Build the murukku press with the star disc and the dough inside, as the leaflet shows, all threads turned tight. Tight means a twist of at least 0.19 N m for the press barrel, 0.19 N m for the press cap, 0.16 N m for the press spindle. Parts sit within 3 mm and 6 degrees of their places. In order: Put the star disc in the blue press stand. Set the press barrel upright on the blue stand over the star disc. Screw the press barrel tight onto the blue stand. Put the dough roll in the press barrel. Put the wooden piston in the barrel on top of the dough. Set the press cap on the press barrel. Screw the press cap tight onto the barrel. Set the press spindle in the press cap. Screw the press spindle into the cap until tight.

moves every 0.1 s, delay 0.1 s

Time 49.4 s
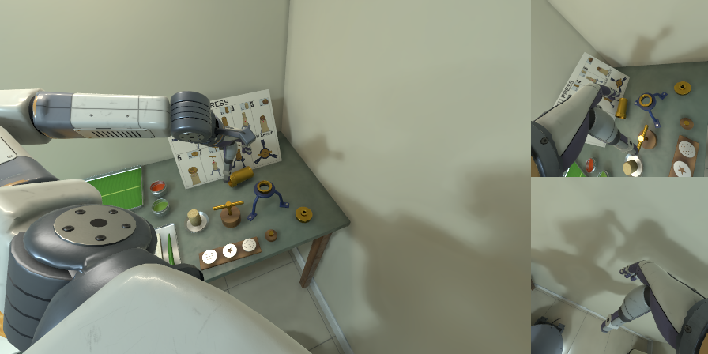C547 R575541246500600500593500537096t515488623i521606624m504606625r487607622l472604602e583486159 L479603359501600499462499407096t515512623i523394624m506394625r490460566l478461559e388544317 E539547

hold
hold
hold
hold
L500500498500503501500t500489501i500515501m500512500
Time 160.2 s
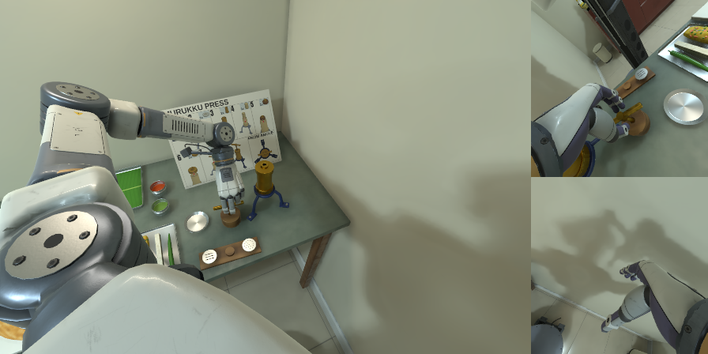C547 R575541246500600500593500537096t515488623i521606624m504606625r487607622l472604602e583486159 L468647357500600500473500596031t515476624i524429626m506430625r490460566l479461559e411556340 E539547

Lt500495500i500505500
Li500505500m500505500
Lt500496500i500506500m500505500
Lm500505500
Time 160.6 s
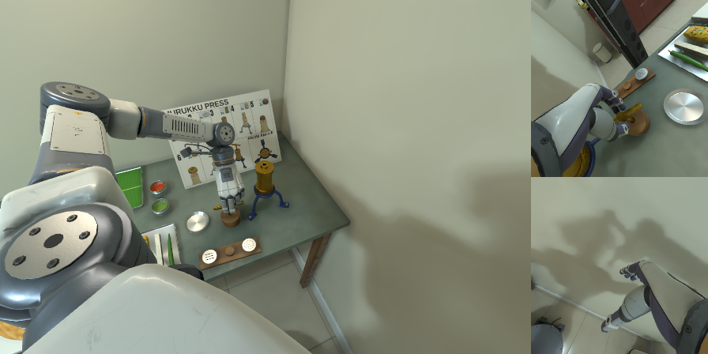C547 R575541246500600500593500537096t515488623i521606624m504606625r487607622l472604602e583486159 L468647357500600500473500596024t516473624i524434626m506434625r490460566l479461559e411556340 E539547

Lt499497500i500506500m500505500
Lt499497500i500506500m500505500
Lt500497500i500506500m500505500
Lt500501500i500503500m500505500
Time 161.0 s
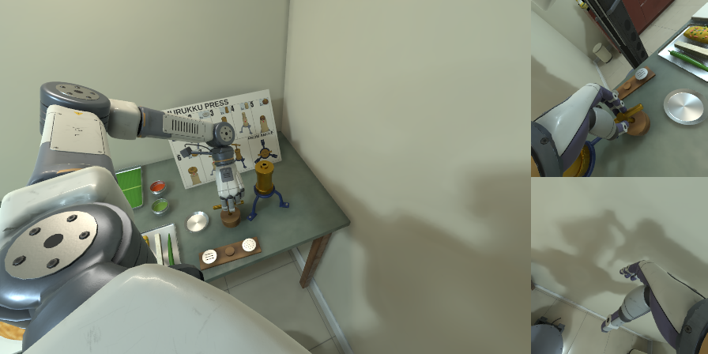C547 R575541246500600500593500537096t515488623i521606624m504606625r487607622l472604602e583486159 L468647357500600500473500596014t515469624i524441626m506440625r490460566l479461559e411556340 E539547

Lt501494499i499503499m500502499
Lt501486496i499505497m500504497r500500497l500500498
Lt502481494i498508497m500506496l501500497
L500497500r500500497
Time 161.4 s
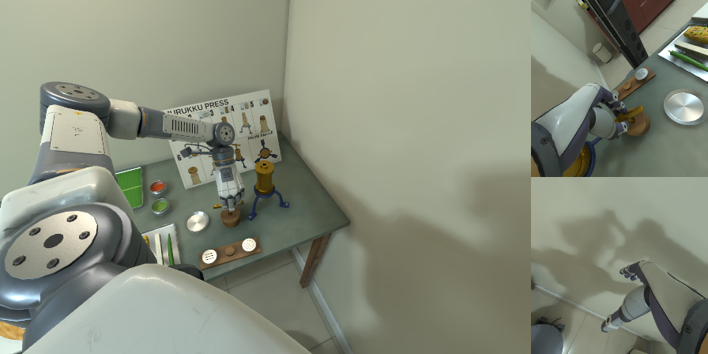C547 R575541246500600500593500537096t515488623i521606624m504606625r487607622l472604602e583486159 L468647357500600500473500596012t515469624i524443626m506441625r490460565l478461559e411556340 E539547

L500492499499501500500i498509497m499508497r500500497l501499497
L500482500r500500497
L501472500500499500500i499510496m499509496r500500497l500500498
L502466501500494500500r500499497l500500498
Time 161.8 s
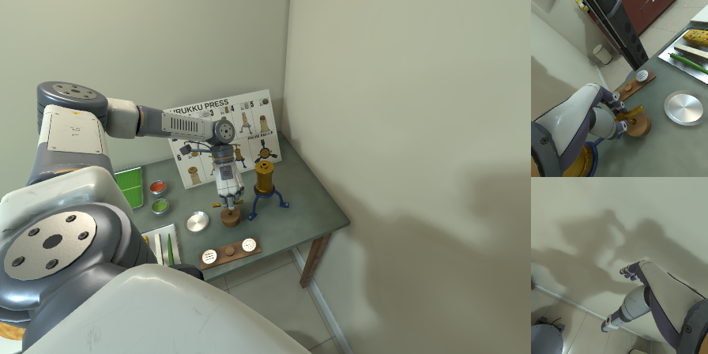C547 R575541246500600500593500537096t515488623i521606624m504606625r487607622l472604602e583486159 L468644356500600500474501596010t515467624i523443626m506441625r490460561l479460555e410555339 E539547

L504466502500487500500
L506470503500480500500i498508497r500499498l500499498
L508473505500474500500
L509475506500470500500r500499498
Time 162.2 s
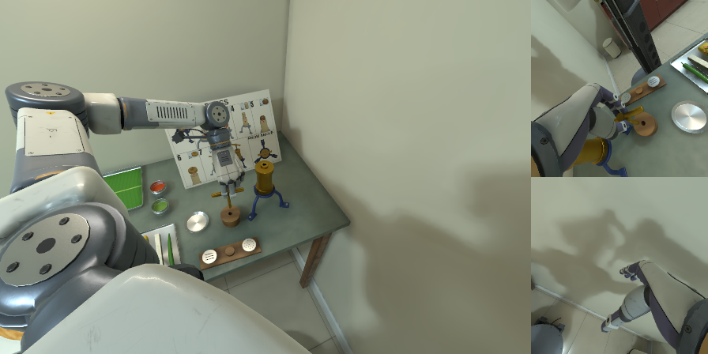C547 R575541246500600500593500537096t515488623i521606624m504606625r487607622l472604602e583486159 L470630357500600500458500591010t515468624i524444625m506442625r490459558l479460553e404553335 E539547

L510477506500468500500
L510478505500467499500i498509497r499499499l500499499
L510479505500467499500
L510480506500467500500
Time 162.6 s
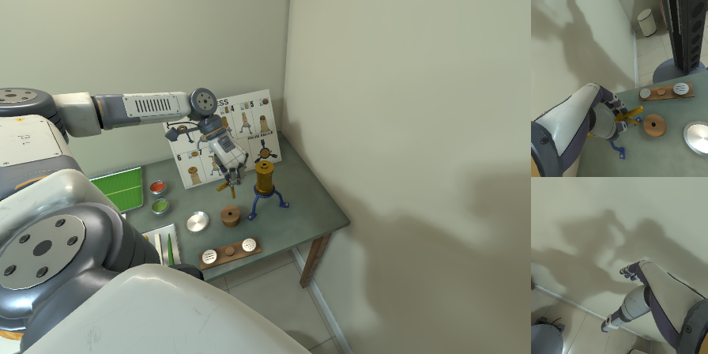C547 R575541246500600500593500537096t515488623i521606624m504606625r487607622l472604602e583486159 L474621360500600500423500563010t515468624i524443626m506442625r490458556l478459552e397553328 E539547

L511480506500467500500
L511481506500467500500
L510482506500467500500e490504486
L510483506500467499500e491504487
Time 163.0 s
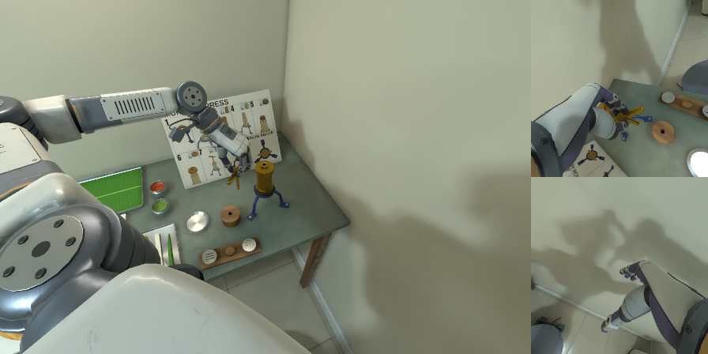C547 R575541246500600500593500537096t515488623i521606624m504606625r487607622l472604602e583486159 L478613362500600500402500521010t515468624i524443626m506442625r490458556l478458551e391553322 E539547

L510483506500466499500e493503490
L511483506500466500500e497500494
L511484506500466500500
L511485506500466500500
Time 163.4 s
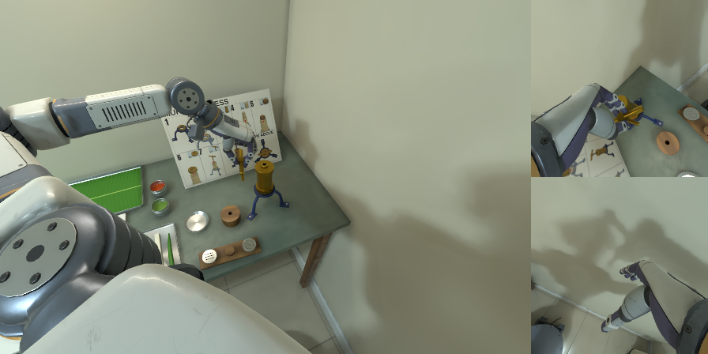C547 R575541246500600500593500537096t515488623i521606624m504606625r487607622l472604602e583486159 L482606365500600501404500473010t515468624i524443626m506442625r490458556l478458551e389554318 E539547

L511486506500465500500
L511486506500465500500
L511486506500466500500
L511487506500465500500
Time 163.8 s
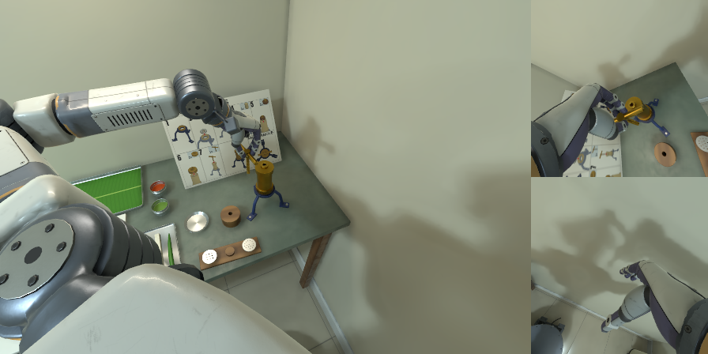C547 R575541246500600500593500537096t515488623i521606624m504606625r487607622l472604602e583486159 L487600367500600501427500432010t515468624i524443626m506442625r490458556l478458551e391553321 E539547

L511487507500465499500
L511489507500465500500
L511490507500465500500e534486529
L511491506500465500500e539485529
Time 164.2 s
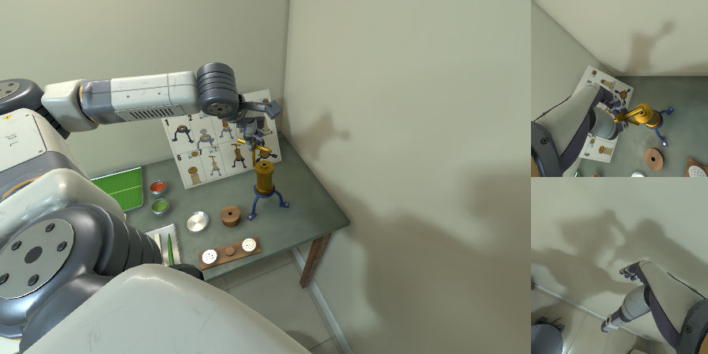C547 R575541246500600500593500537096t515488623i521606624m504606625r487607622l472604602e583486159 L491595370500600501468501405010t515468624i524443626m506442625r490458556l478458551e400550331 E539547

L511493506500466500500e541486527
L510496506500467500500e541489524
L509501505499471500500e536490519
L507505503499478500500
